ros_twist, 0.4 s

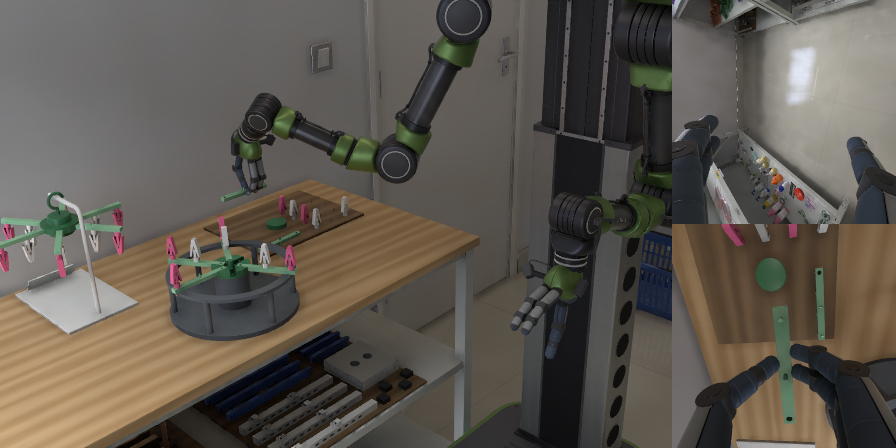R 355 -709 168, 0 -10 -100, 1 100 -10, 10, tips 0 -13 145, 12 14 147, -12 14 146. L 431 220 124, 71 1 -71, -71 0 -71, 126, tips 0 75 145, 12 -74 147, -12 -74 147. Base. Camera 1574 922 955, -62 -67 -41, -71 70 -5

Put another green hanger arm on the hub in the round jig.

right_twist: {linear: {x: 0.127, y: 0.208, z: 0.081}, angular: {x: -0.10, y: 0.00, z: 0.00}}
right_gripper: {position: 0.000}
right_thumb: {thumb_x: 0.000, thumb_y: 0.000, thumb_z: 0.000}
right_index: {index_x: 0.000, index_y: 0.000, index_z: 0.000}
right_middle: {middle_x: 0.000, middle_y: 0.000, middle_z: 0.000}
left_twist: {linear: {x: 0.000, y: 0.000, z: 0.000}, angular: {x: 0.00, y: 0.00, z: 0.00}}
left_gripper: {position: 0.126}
left_thumb: {thumb_x: 0.000, thumb_y: 0.000, thumb_z: 0.000}
left_index: {index_x: 0.000, index_y: 0.000, index_z: 0.000}
left_middle: {middle_x: 0.000, middle_y: 0.000, middle_z: 0.000}
cmd_vel: {linear: {x: 0.000, y: 0.000}, angular: {z: 0.000}}
